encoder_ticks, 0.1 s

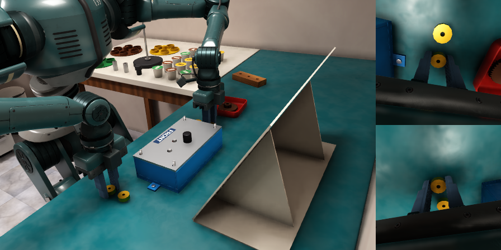R joints 88 52 -113 129 -107 72 -100, 317 -186 14, -2 0 -100, 0 100 0, 25. L joints 84 50 -106 118 -103 74 -110, 378 188 15, 0 0 -100, 1 100 0, 25. Torso joints 413. Base. Camera 806 -548 487, -50 72 -49, 84 54 -7
3047,2638,758,3520,834,2867,915,25,3008,2612,841,3386,877,2886,797,25,413,0,0,2048

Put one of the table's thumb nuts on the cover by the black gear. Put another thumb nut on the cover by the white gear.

3053,2641,762,3524,842,2872,914,19,3013,2614,844,3390,882,2891,797,19,413,0,0,2048
